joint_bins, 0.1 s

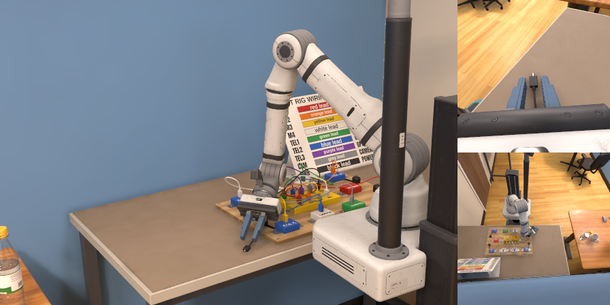R joints -25 45 128 72 59 6, 297 309 854, -53 66 -54, 77 63 1, 24. Torso joints 514. Base. Camera -1082 1056 1576, 85 -43 -29, -46 -89 -3

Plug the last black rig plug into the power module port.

126 131 127 131 127 126 55 128 128 128 128
